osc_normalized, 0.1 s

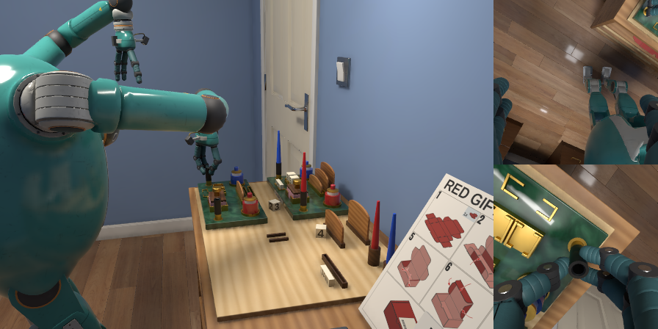R 500 23 84, 0 1 -100, -17 98 1, 6, tips 0 -12 144, 12 12 145, -12 10 145. L 358 254 383, 0 -1 -100, 0 -100 1, 126, tips 0 75 145, 12 -74 147, -12 -74 147. Base. Camera -181 -1047 507, 59 75 -31, 78 -62 -3

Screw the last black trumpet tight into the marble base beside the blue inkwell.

[-0.003, -0.002, 0.000, -0.004, 0.012, -0.303, 1.00, 0.000, 0.000, 0.000, 0.000, 0.000, 0.000, 0.000, 0.000, 0.000, 0.000, 0.000, 0.000, 0.000, 0.000, 0.000, -1.00, 0.000, 0.000, 0.000, 0.000, 0.000, 0.000, 0.000, 0.000, 0.000, 0.000, 0.000, 0.000]
